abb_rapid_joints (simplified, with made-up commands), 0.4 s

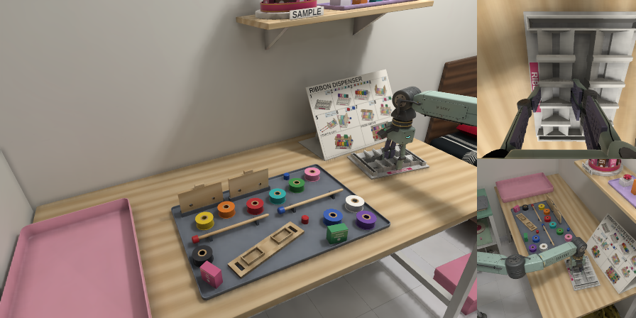R joints 39 97 -100 54 -78 86 -71, 881 -146 29, 0 0 -100, 100 -9 0, 50. Torso joints 619. Base. Camera 103 673 668, 83 -23 -51, -31 -95 -7
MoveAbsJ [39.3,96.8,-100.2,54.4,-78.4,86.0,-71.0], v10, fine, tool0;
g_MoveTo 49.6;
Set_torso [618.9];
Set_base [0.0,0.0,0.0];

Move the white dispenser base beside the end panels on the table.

MoveAbsJ [41.4,99.0,-99.1,58.4,-77.6,87.0,-69.0], v40, fine, tool0;
g_MoveTo 37.9;
